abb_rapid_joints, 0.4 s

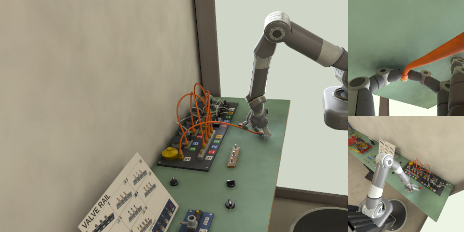R joints -17 49 -20 125 -39 14 77, 464 -119 13, -1 -37 -93, 75 -62 24, 11, tips 0 -21 158, 30 105 172, 0 13 160, -30 108 170. Torso joints 878. Base. Camera 277 1547 1019, 33 -83 -46, -94 -31 -12
MoveAbsJ [-16.5,48.9,-19.7,124.7,-39.4,14.2,76.6], vmax, fine, tool0;
g_MoveTo 10.8;
Set_thumb [0.0,-21.0,157.6];
Set_index [30.3,105.2,171.9];
Set_middle [0.0,13.1,159.5];
Set_ring [-30.3,108.1,170.0];
Set_torso [878.4];
Set_base [0.0,0.0,0.0];

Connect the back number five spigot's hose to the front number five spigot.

MoveAbsJ [-16.5,45.7,-20.6,127.4,-39.6,10.8,76.6], vmax, fine, tool0;
g_MoveTo 0.0;
Set_thumb [0.0,3.3,142.5];
Set_index [30.3,107.5,170.1];
Set_middle [0.0,-21.6,132.3];
Set_ring [-30.3,105.8,170.8];
Set_base [0.2,0.0,0.0];
